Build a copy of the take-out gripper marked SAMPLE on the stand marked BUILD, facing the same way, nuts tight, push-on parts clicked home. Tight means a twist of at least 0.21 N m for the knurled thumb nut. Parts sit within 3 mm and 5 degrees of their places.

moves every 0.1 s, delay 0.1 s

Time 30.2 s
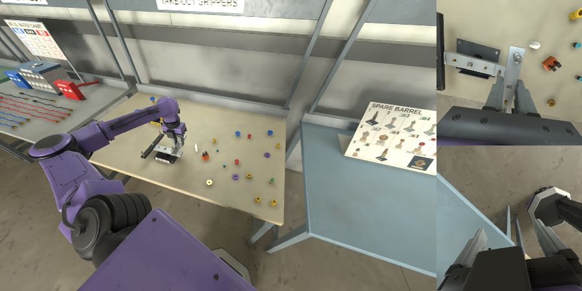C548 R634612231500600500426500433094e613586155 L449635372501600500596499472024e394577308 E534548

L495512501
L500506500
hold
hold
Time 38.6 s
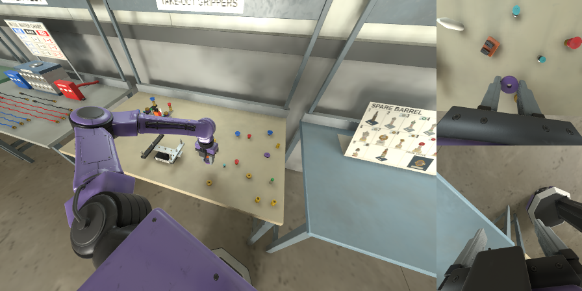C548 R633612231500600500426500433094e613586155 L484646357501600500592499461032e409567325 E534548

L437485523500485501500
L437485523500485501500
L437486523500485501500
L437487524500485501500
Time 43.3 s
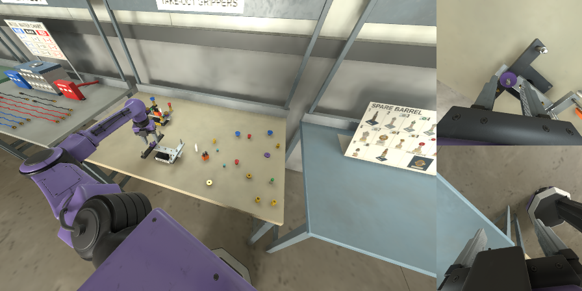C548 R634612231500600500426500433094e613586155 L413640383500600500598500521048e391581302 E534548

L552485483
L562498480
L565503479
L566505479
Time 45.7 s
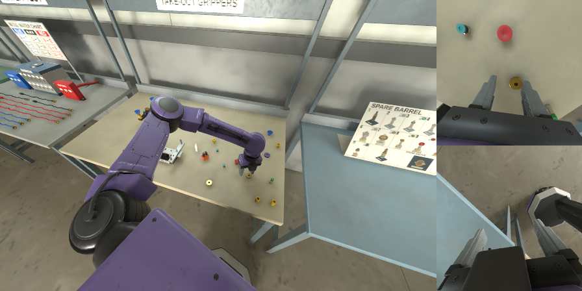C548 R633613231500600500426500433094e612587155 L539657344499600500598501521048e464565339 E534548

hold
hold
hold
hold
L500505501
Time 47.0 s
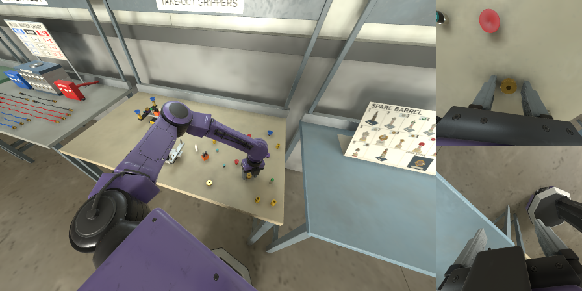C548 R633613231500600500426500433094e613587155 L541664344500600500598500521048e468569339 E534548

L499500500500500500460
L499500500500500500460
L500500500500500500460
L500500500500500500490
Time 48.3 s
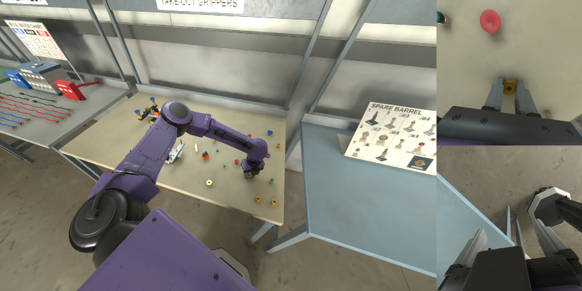C548 R633613231500600500426500433094e613586155 L541662344500600500598500521025e467568339 E534548

L470471509500488500500e465483503
L455474514500482500500
L445480517500478500500
L441486518499476500500
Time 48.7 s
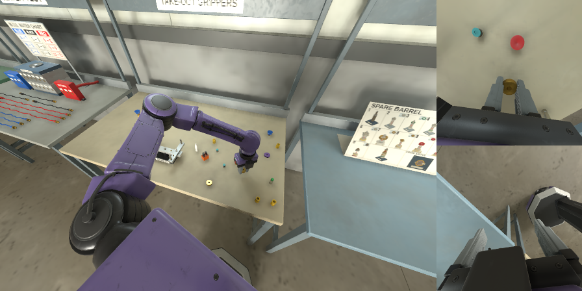C548 R633613231500600500426500433094e613587155 L528654348501600501592499539025e452562340 E534548

L440488518499476501500e443493492
L440488519499476501500e442496488
L439488519500476501500e444501485
L439487519500475501500e444502481
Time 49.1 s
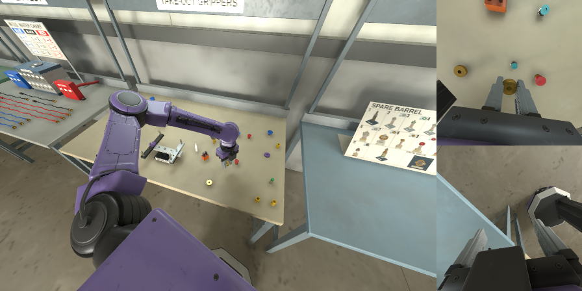C548 R633612231500600500426500433094e613586155 L507649354501600500577499564025e432559336 E534548

L439488518500475501500e446506478
L440488519500476501500e448510475
L440488519499476501500
L440488519499476501500
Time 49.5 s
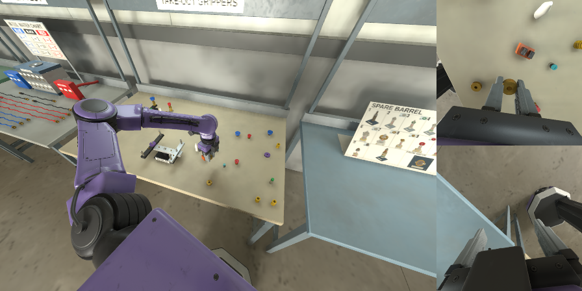C548 R633612231500600500426500433094e613586155 L486644361501600500556499583025e414563327 E534548

L439488518500475501500
L439488518500475501500
L439489519500476501500
L439490519499476501500
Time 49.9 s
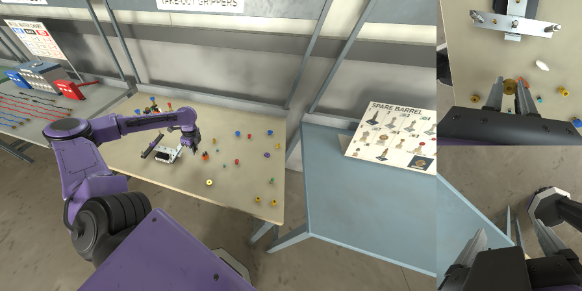C548 R633612231500600500426500433094e613586155 L465640367501600500529499596025e400571316 E534548

L439491519500476501500
L439491519500475501500
L439492519500475501500
L439493519500475501500
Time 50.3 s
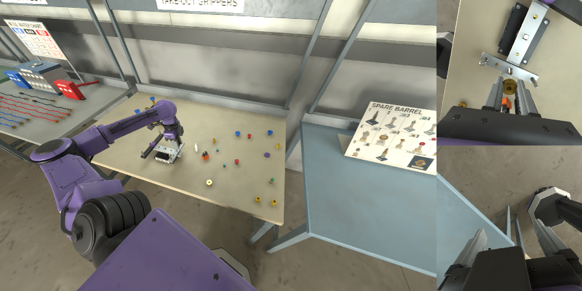C548 R633612231500600500426500433094e613586155 L444637374501600500500500600025e393580307 E534548

L439494519500476501500
L439494519500476501500
L440495519500476501500
L444498517500477501500
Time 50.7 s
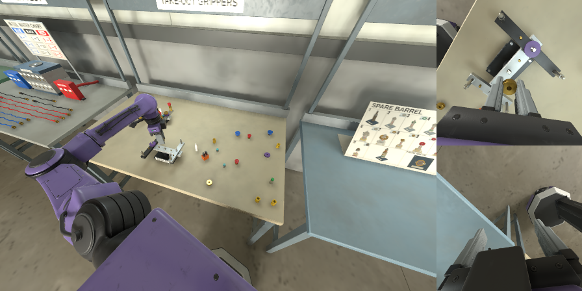C548 R633612231500600500426500433094e613586155 L424635380501600500472500596025e391584303 E534548

L452504514500481501500
L468511509500488501500
L484515505500494501500
L495512502
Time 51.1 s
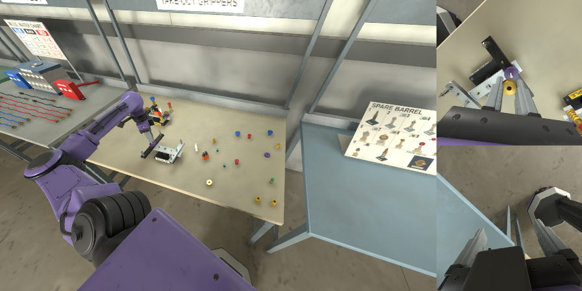C548 R634612231500600500426500433094e613586155 L411638384500600500455500590025e391584302 E534548

hold
hold
hold
L499502499
L499505499
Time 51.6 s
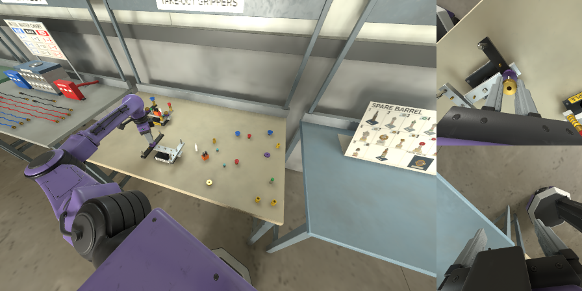C548 R633612231500600500426500433094e613586155 L411639384500600500455500589025e391584302 E534548

L499508499
L500508499
L500508500
L500506500
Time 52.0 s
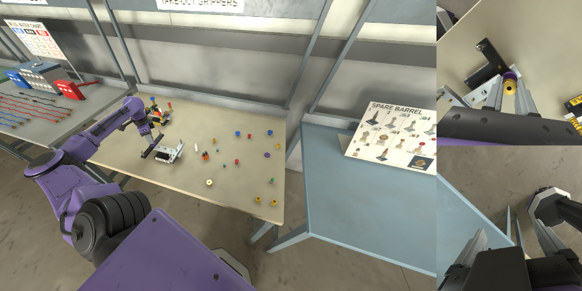C548 R633612231500600500426500433094e613586155 L410642384500600500455500589025e391584302 E534548

L500504500
hold
hold
hold
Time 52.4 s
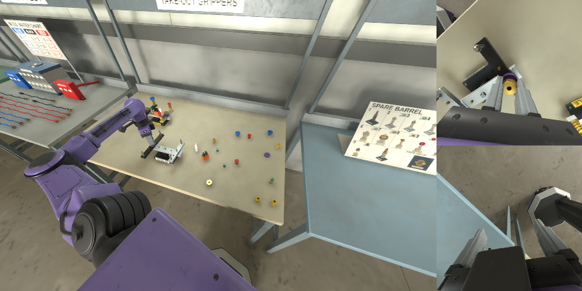C548 R633612231500600500426500433094e613586155 L410643384500600500455500589025e391584302 E534548

L500502500
L500505500500503500500
L500505500500520500500
L500503500500540500500
L500502499500554500500
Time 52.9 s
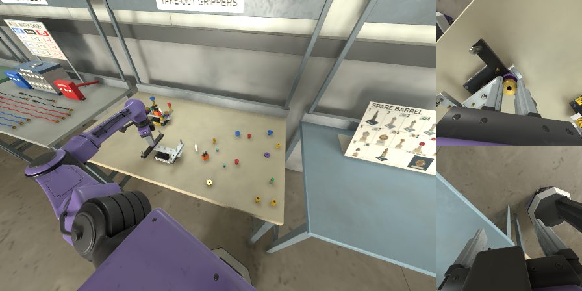C548 R633612232500600500426500433094e613586156 L410644384500600500474500596025e391584303 E534548

L500502499500559500500
L500502500500561500500
L500502500500561500500
L500502500500561500500e501506499
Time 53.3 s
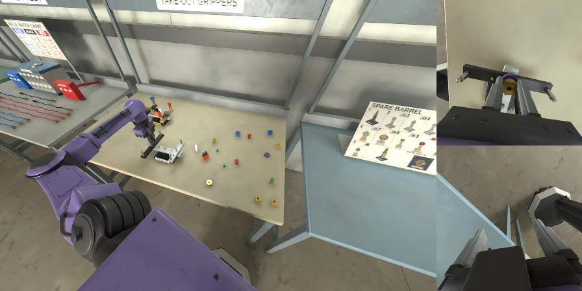C548 R633612232500600500426500433094e613586156 L410644384500600500544500590025e391585302 E534548

L500502500499561500500
L500502500499561500500
L500502500499561500500e501506498
L500502500499561500500
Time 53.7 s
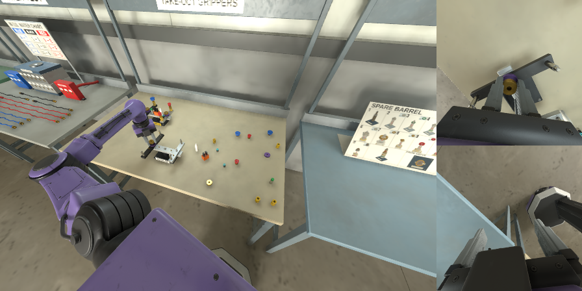C548 R633612232500600500426500433094e613586156 L410644384500600500592500538025e392587302 E534548

L500502500499561500500
L500502500500561500500e502509500
L500502500500558500500
L500502500500541500500
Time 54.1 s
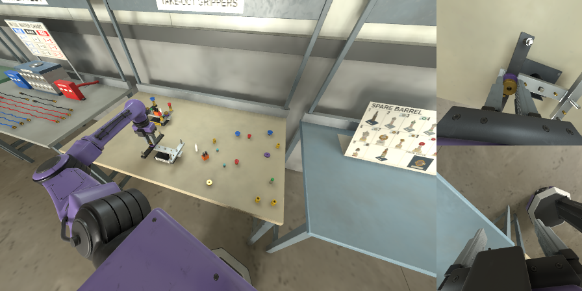C548 R633612232500600500426500433094e613586156 L410644384500600500595500468025e392590302 E534548

hold
L500502500500507500500
hold
hold
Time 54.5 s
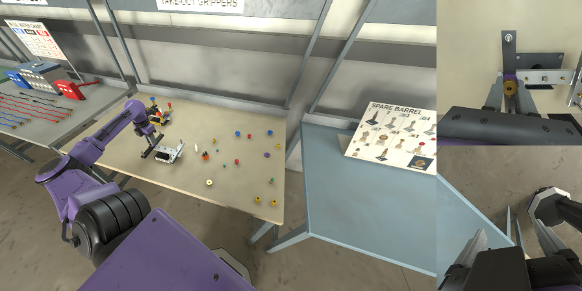C548 R633612232500600500426500433094e613586156 L410644384500600500587500450025e392590302 E534548

L500502500500500500512
hold
hold
hold
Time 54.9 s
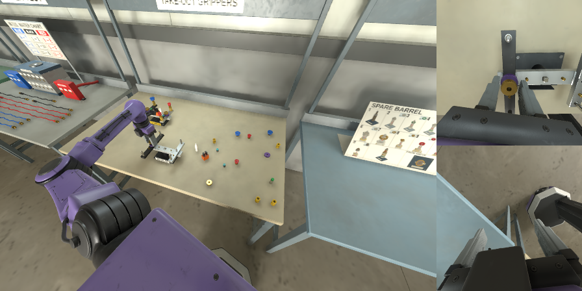C548 R633612231500600500426500433094e613586155 L410645384500600500587500451037e392590302 E534548

L500499500500497500500
L500499499500478500500
L500499499500457500500
L500499499500442500500e499495501
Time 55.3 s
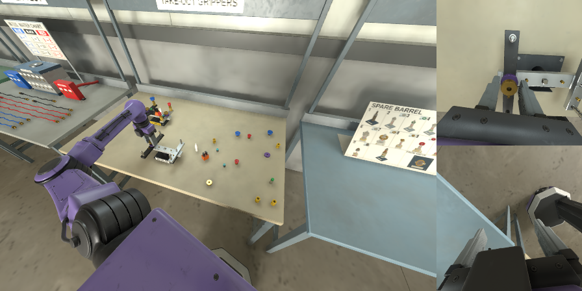C548 R633612231500600500426500433094e613586155 L410645384500600500596500471037e392589302 E534548

L500499500500437500500
L500499500500436500500
L500500500500435500500
L500499500500435500500e499495501
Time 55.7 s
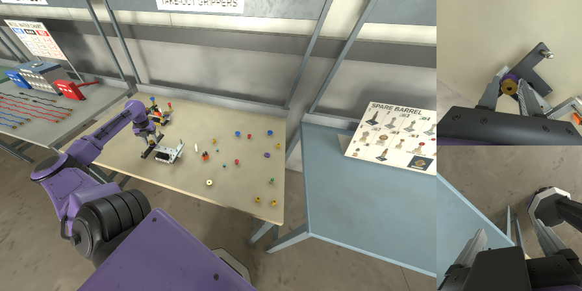C548 R633612231500600500426500433094e613586155 L410645384500600500589500545037e392587302 E534548

L500500500500435500500
L500500500500435500500
L500500500500435500500
L500500500500435500500
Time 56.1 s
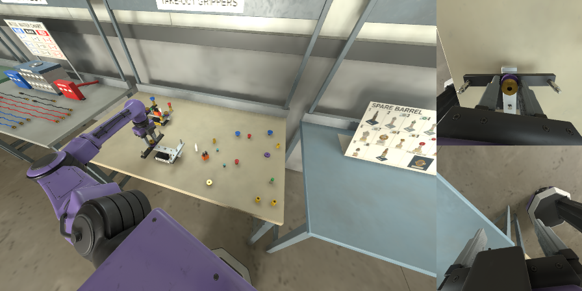C548 R633612231500600500426500433094e613586155 L410644384500600500531500595037e391585302 E534548

L501500500500435500500
L500500500500435500500
L500500500500435500500e500499500
L500499500500435500500
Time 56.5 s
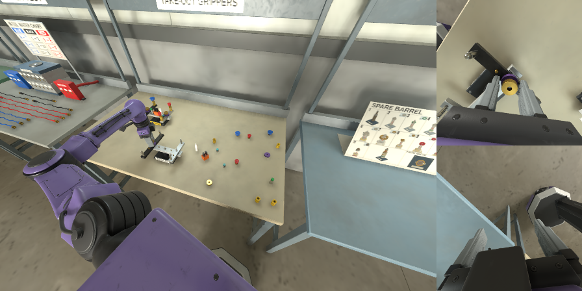C548 R633612231500600500426500433094e613586155 L410644384500600500454500589037e391583302 E534548

L500500500500435500500
L500500500500435500500
L500500500500435500500
L500500499500435500500
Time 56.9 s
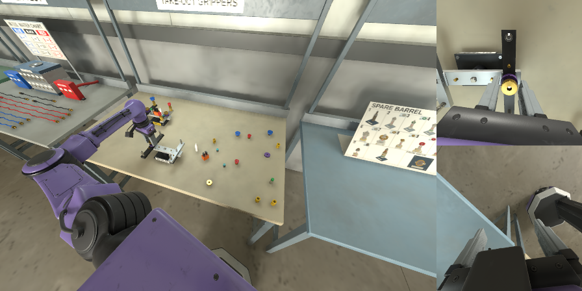C548 R633612231500600500426500433094e613586155 L410645384500600500405500531037e391582302 E534548

L500499500500436500500
L500500500500436500500
L500499500500435500500
L500500500500435500500
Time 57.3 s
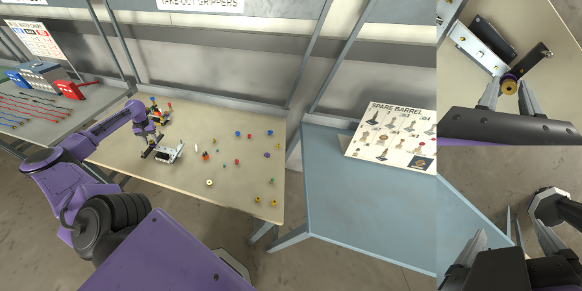C548 R633612231500600500426500433094e613586155 L410644384500600500411500455037e391581303 E534548

L500500500500435500500
L500500500500435500500
L500500500500435500500
L500500500500435500500
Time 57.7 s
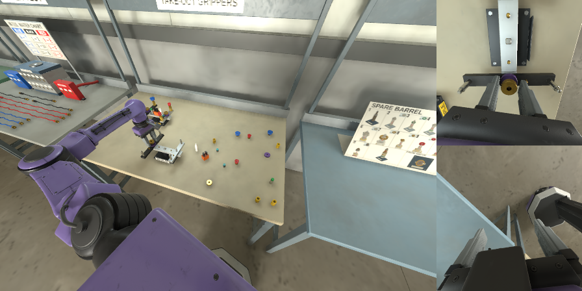C548 R633612231500600500426500433094e613586155 L410644384500600500469500405037e391579303 E534548

L500500500500439500500e500502499
L500500500500457500500
L500500500501478500500
hold
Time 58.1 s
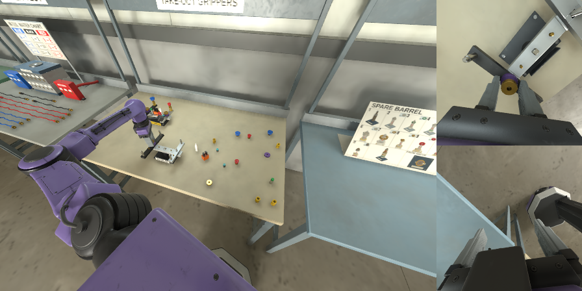C548 R633612231500600500426500433094e613586155 L410644384500600500525500403037e391580303 E534548

L500500500500499500463
hold
hold
L500500499500500500500
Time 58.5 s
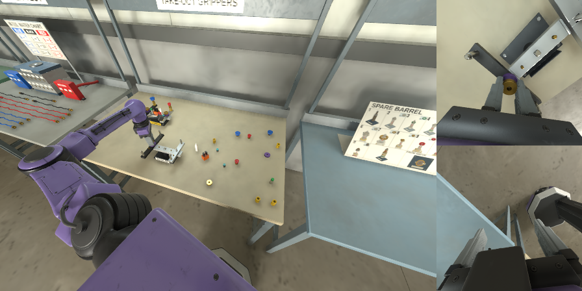C548 R633612231500600500426500433094e613586155 L410644384500600500526500404025e391580303 E534548

L500500499500504500500
L500500499500522500500
L500500499500543500500
L500500499500558500500
L500500499500564500500
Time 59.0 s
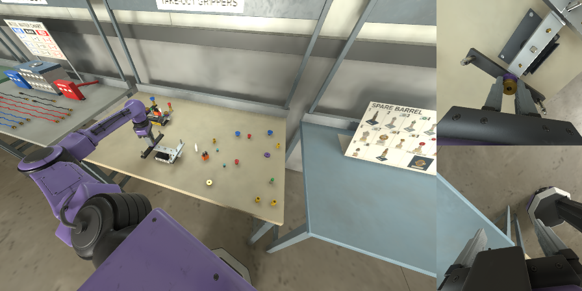C548 R633612231500600500426500433094e613586155 L410644384500600500496500400025e391580302 E534548

L501500499500565500500
L501500499500565500500
L501500499500566500500
L500500499500566500500
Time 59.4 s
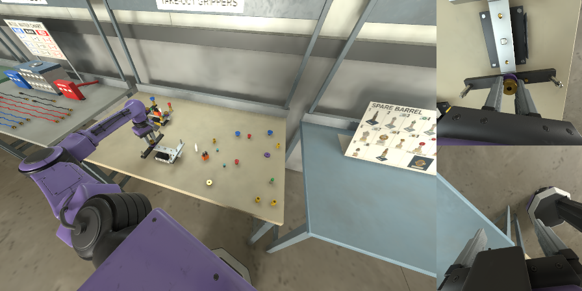C548 R633612231500600500426500433094e613586155 L410645384500600500427500432025e391581302 E534548

L500500499500566500500
L500500499500565500500
L500500499500565500500e501505501
L500500499500565500500
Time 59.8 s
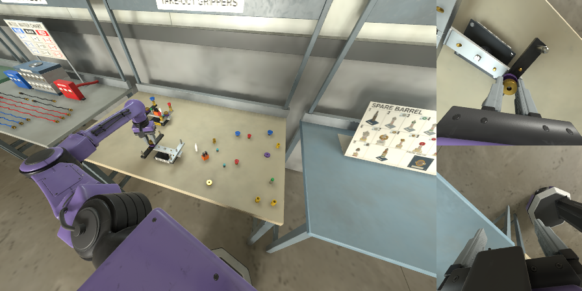C548 R633612231500600500426500433094e613586155 L410645384500600500400500505025e391582302 E534548

L500500499500566500500
L500500499500566500500
L500500499500566500500
L500500499500565500500e501507500
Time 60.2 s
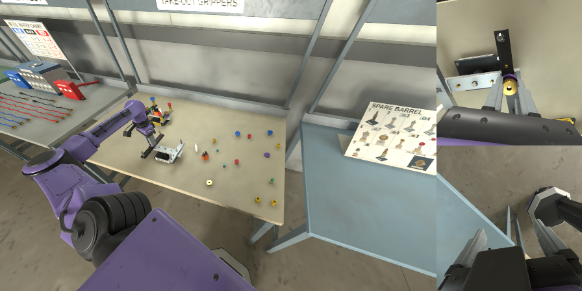C548 R633612231500600500426500433094e613586155 L410645384500600500433500574025e391583302 E534548

L500500499500565500500
L500500499500565500500
L500500499500565500500
L500500499500565500500
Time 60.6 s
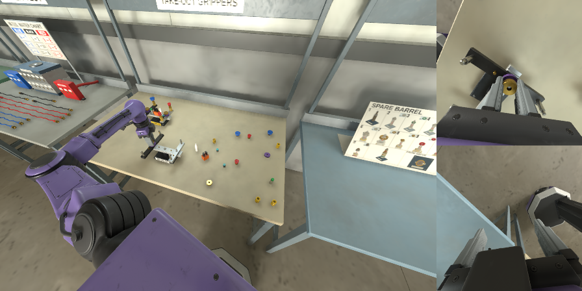C548 R633612231500600500426500433094e613586155 L410645384500600500506500600025e391585302 E534548

L500500499500565500500
L500500500500566500500e501506499
L500500500500566500500
L500500500500566500500
